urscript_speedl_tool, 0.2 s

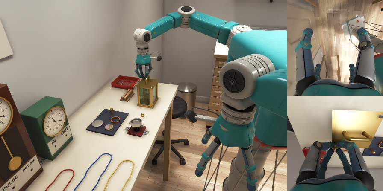R -14 465 1001, 0 100 0, -89 0 -45, 14, tips 0 -14 123, 14 0 123, 0 14 123, -14 0 123. L 176 370 322, 0 100 0, -40 0 92, 126, tips 0 73 123, 73 0 123, 0 -73 123, -73 0 123. Base. Camera 604, -2 51 86, 100 3 0

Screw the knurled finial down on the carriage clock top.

speedl(in_tool([0.001, 0.000, 0.002, -0.01, 0.00, -0.03]), a=5) # right
rq_move(226) # right
set_thumb([0.000, 0.000, 0.000]) # right
set_index([0.000, 0.000, 0.000]) # right
set_middle([0.000, 0.000, 0.000]) # right
set_ring([0.000, 0.000, 0.000]) # right
speedl(in_tool([0.000, 0.000, 0.000, 0.00, 0.00, 0.00]), a=5) # left
rq_move(0) # left
set_thumb([0.000, 0.000, 0.000]) # left
set_index([0.000, 0.000, 0.000]) # left
set_middle([0.000, 0.000, 0.000]) # left
set_ring([0.000, 0.000, 0.000]) # left
set_base([0.000, 0.000, 0.00])
